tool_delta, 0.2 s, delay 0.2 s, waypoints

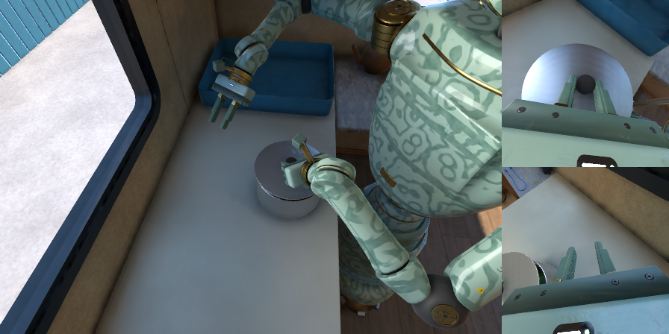R -111 549 574, -48 65 -59, -78 0 63, 34. L 91 594 452, -28 65 71, 93 -1 37, 31. Base. Camera 756, -3 80 60, 100 3 0

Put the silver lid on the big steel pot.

R500499499 L495505516497500502490 B500500500
